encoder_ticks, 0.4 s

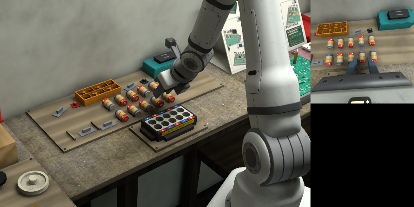R joints 39 26 131 -42 -15 26, 484 -290 58, 54 -21 -82, -36 -93 1, 32. Torso joints 463. Camera -92 792 848, 40 -72 -56, -86 -51 5
2487,2347,3537,1572,1880,2344,32,463

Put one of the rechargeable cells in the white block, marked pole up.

2487,2353,3536,1579,1876,2338,32,463
